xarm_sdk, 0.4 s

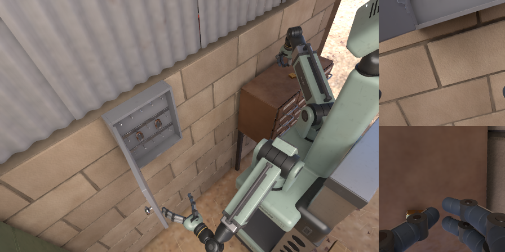R 443 -459 1158, 20 -21 -96, 97 -12 23, 2, tips 0 -11 146, 12 8 147, -12 7 147. L 276 538 990, 100 -1 -7, -3 -94 -33, 126, tips 0 75 145, 12 -74 147, -12 -74 147. Camera -136 674 1992, 55 -36 -75, -65 -75 -11
right.set_servo_cartesian([442.8, -459.0, 1157.6, 166.4, 10.2, 80.5])
right.set_gripper_position(13)
right.move_thumb(0.0, -11.4, 145.6)
right.move_index(11.5, 8.4, 146.5)
right.move_middle(-11.5, 6.9, 146.9)
left.set_servo_cartesian([276.4, 538.4, 990.3, -101.8, -70.3, -79.4])
left.set_gripper_position(850)
left.move_thumb(0.0, 75.2, 145.4)
left.move_index(11.5, -74.1, 146.5)
left.move_middle(-11.5, -74.1, 146.5)

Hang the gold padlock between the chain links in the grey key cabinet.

right.set_servo_cartesian([421.7, -488.9, 1143.2, 166.0, 11.7, 74.2])
right.set_gripper_position(417)
right.move_thumb(0.0, -40.1, 145.8)
right.move_index(11.5, 39.5, 146.6)
right.move_middle(-11.5, 38.7, 147.0)
left.set_servo_cartesian([276.4, 538.5, 990.1, -101.9, -70.3, -79.4])
